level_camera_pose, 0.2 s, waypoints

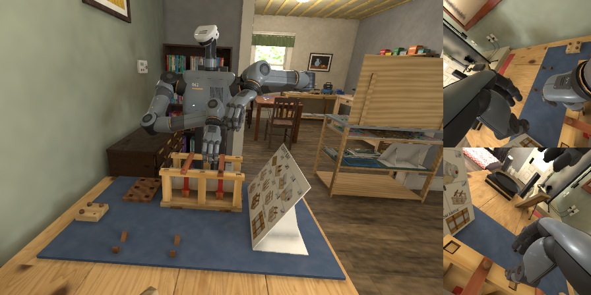R -14 349 820, -2 100 -8, -7 -8 -99, 34, tips 17 21 123, 26 71 125, 6 71 124, -15 71 121. L 59 198 790, 0 100 -1, 65 1 76, 36, tips 17 -21 124, 26 -73 125, 6 -73 125, -15 -73 121. Base. Camera 1322, 2 34 94, 100 -5 0
R496587455498600492493492401034t500500500i500500500m500500500r500500500 L515550447500600499565501576036t500500500i500500500m500500500r500500500 B500500500

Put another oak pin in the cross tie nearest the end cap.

R484590449499600493487493401032t500501500 Lt500501500
